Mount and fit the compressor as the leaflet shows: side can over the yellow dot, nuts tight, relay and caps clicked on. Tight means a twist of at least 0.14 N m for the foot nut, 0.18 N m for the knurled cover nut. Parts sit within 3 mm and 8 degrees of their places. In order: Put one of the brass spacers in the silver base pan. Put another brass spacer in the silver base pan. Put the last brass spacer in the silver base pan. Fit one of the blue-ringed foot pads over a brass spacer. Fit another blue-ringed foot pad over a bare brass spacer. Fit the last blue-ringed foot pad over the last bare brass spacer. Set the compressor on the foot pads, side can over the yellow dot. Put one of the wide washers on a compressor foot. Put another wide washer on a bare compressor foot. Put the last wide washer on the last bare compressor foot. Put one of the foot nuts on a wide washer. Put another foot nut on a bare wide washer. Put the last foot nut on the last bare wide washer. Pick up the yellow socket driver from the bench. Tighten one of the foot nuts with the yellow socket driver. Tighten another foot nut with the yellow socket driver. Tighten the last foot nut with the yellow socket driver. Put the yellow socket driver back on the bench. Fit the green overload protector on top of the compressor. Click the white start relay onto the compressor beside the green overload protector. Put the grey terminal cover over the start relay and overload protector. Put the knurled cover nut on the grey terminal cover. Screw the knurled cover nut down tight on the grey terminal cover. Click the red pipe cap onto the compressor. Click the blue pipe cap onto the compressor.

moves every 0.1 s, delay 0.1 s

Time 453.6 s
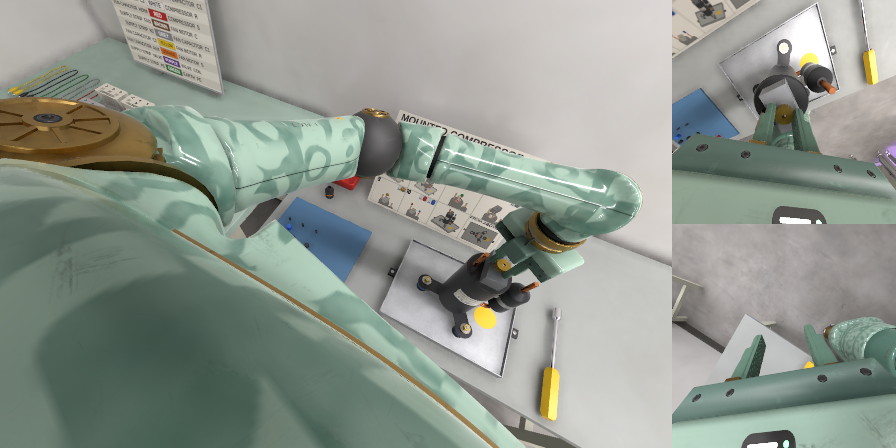C559 R640606200509594467404500473055e605545153 L575619300501600500528500404024e507564325 E544559

L500500500501555501500
L500500500501555500500
L500500500500555500500
L499500500500551500500
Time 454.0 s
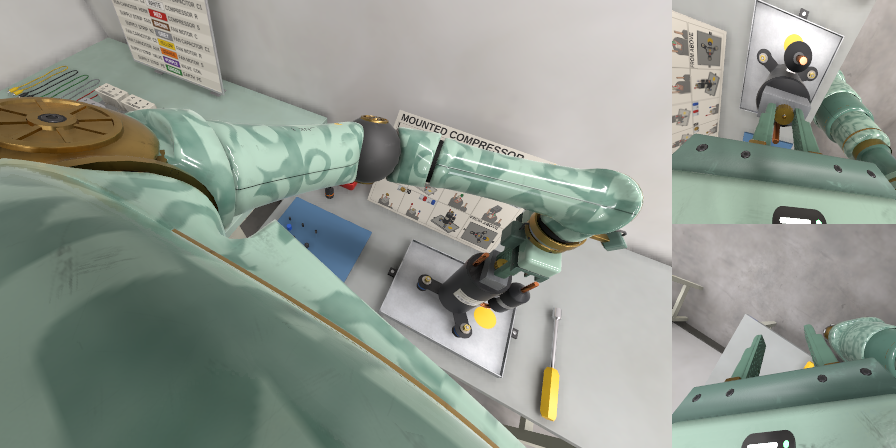C559 R640606200509594467404500473055e605545153 L575619300500600500451500413024e506566323 E544559

L499500500500532500500
L499500500500513500500
hold
hold
